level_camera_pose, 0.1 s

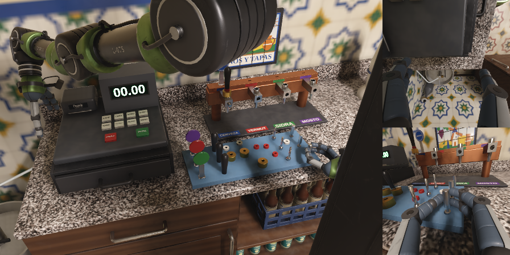R 394 727 815, -46 3 89, 89 0 46, 8, tips 0 -13 145, 12 13 147, -12 13 146. L -478 537 784, 0 100 0, 9 0 -100, 126, tips 0 75 145, 12 -74 147, -12 -74 147. Base. Camera 1687, -2 60 80, 100 4 0
R599682454454503589589500546008t500500500i500500500m500500500 L381634446500600500509500400126t500500500i500500500m500500500 B500500500

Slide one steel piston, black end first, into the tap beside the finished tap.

R599679454454503589589500546000t500511495i500490496m500491497
